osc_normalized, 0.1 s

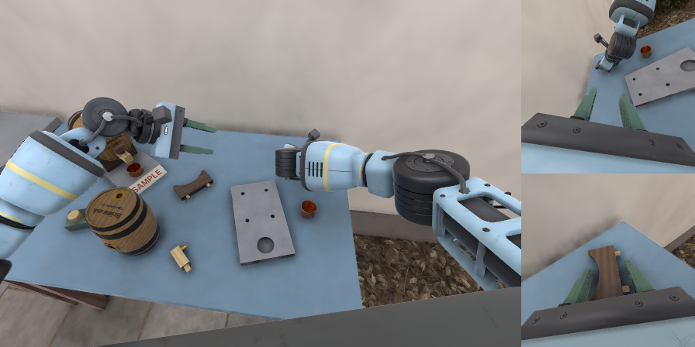R 699 -239 25, 63 -52 -57, -64 -77 0, 59. L 600 64 212, 23 -81 -55, -73 23 -64, 42. Base. Camera 169 -9 591, 63 -8 -77, -12 -99 0

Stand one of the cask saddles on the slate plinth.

[0.007, -0.007, -0.012, 0.000, 0.000, 0.000, -0.08, 0.000, 0.000, 0.000, 0.000, 0.000, 0.000, 0.25, 0.000, 0.000, 0.000]
